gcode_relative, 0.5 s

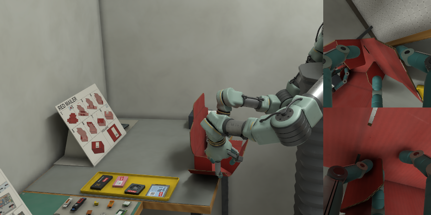R 531 -117 806, 23 8 -97, 20 97 13, 28, tips 0 -16 148, 41 23 147, 3 1 138. L 473 173 860, -4 -53 -85, 7 84 -53, 62, tips 0 39 147, 33 -19 146, -34 -19 147. Base. Camera 335 1650 1520, 22 -93 -28, -97 -22 -5

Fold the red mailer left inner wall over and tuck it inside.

T1 G91 G1 X0.0 Y0.0 Z0.0 A0.0 B0.0 C0.0 S37.8
T2 G91 G1 X-1.5 Y-54.1 Z50.8 A4.7 B-0.4 C-0.2 S60.5
